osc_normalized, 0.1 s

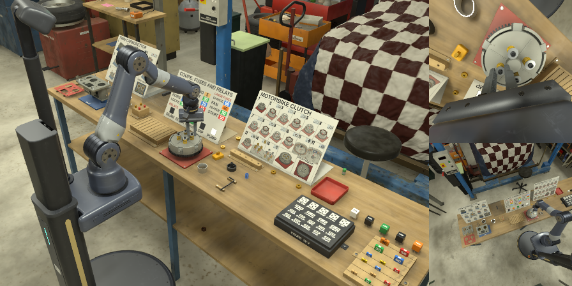R 508 -28 113, 0 0 -100, -75 66 0, 19. Base. Camera -565 -1216 1099, 60 58 -55, 70 -72 0

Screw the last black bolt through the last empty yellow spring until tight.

[0.000, 0.000, 0.000, 0.006, -0.004, -0.336, 1.00, 0.000, 0.000, 0.000]
